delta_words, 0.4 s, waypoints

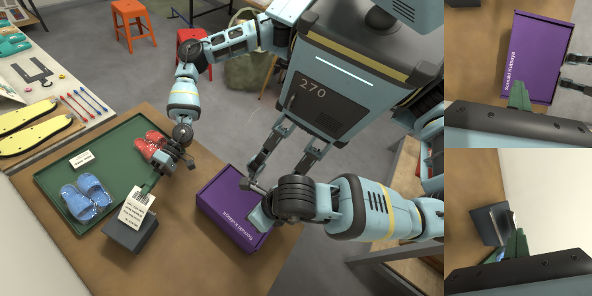R -159 597 245, -45 27 -85, -11 -96 -25, 0. L 154 553 172, -15 98 13, 68 1 73, 0. Base. Camera 1498, 10 81 58, 99 -12 0

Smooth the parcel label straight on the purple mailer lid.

R right 76 up 21 near 4 tipnear 1 cw 4 tipleft 1 open 1 L right 0 open 1 B500500500
